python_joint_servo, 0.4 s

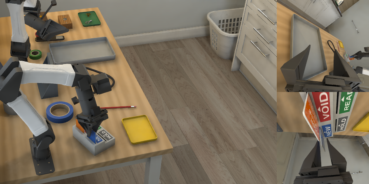R joints 4 -25 131 65 115 69, 248 -324 90, 18 -42 -89, 92 38 0, 24. L joints -65 0 142 71 22 94, 290 379 129, 75 -58 -32, -31 -73 60, 75. Camera -40 -1562 1283, 28 74 -62, 95 -31 5
right.servo_j([0.063, -0.432, 2.281, 1.127, 2.015, 1.202])
right.gripper.move(0.024)
left.servo_j([-1.133, 0.007, 2.471, 1.244, 0.388, 1.645])
left.gripper.move(0.075)

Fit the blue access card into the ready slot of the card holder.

right.servo_j([0.061, -0.430, 2.283, 1.126, 2.015, 1.204])
right.gripper.move(0.000)
